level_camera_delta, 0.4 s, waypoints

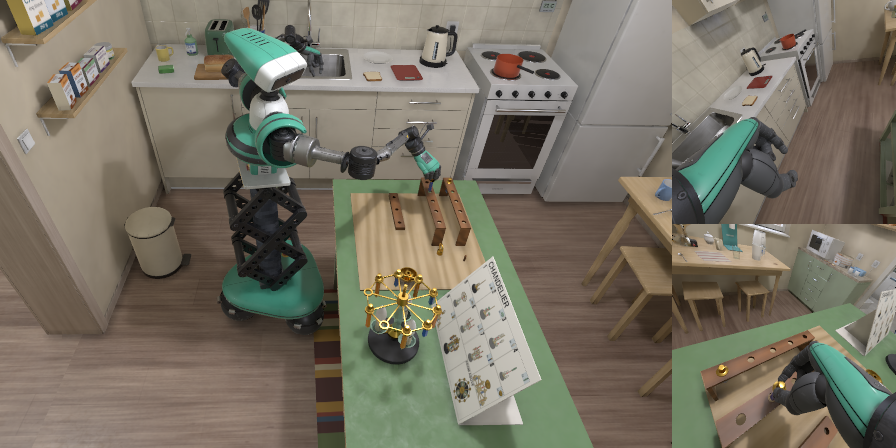R 446 1091 1489, 25 94 22, 62 2 -79, 1, tips 15 35 124, 16 58 125, 7 44 64, -10 41 57, -22 41 52. L -58 898 2036, 19 97 -18, -68 0 -73, 16, tips 15 -25 124, 15 -69 126, 6 -43 74, -10 -40 66, -22 -39 59. Base. Camera 1278, 3 68 73, 100 -4 0

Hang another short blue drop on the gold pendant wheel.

R486471471500500500499t501511496i501489496m500501499r499503498l500500499 L500500500500500500501t500501500i499500500m500500500r500500500l500500500
